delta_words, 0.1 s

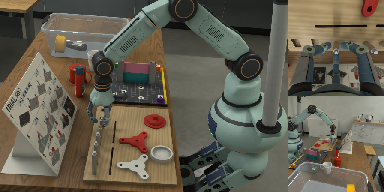R -105 806 1110, 1 100 0, -50 0 -87, 30, tips 0 -23 147, 20 12 146, -20 12 146. Base. Camera 862, 4 52 85, 100 -8 0

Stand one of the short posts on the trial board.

R right 0 close 8t500505500i496497500m503498500 B500500500
